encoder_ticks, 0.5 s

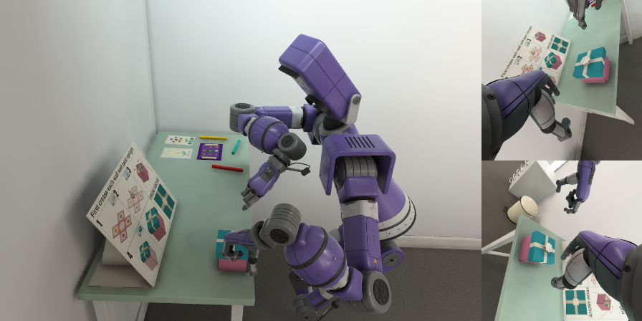R joints 118 1 -87 128 47 -99 55, 351 127 1001, 39 -24 -89, 53 85 0, 29, tips 15 16 124, 15 77 125, 6 44 74, -10 40 66. L joints 24 51 36 125 80 -97 -34, 389 371 979, 15 14 -98, -68 73 0, 37, tips 15 -11 112, 15 -82 113, 6 -44 74, -10 -40 66. Torso joints 406. Base. Camera 418 1001 1653, -3 -87 -50, -100 1 5
3388,2058,1060,3505,2585,920,2673,29,15,16,124,15,77,125,6,44,74,-10,40,66,2325,2625,2460,3468,2953,948,1656,37,15,-11,112,15,-82,113,6,-44,74,-10,-40,66,406,0,0,2048

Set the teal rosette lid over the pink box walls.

done
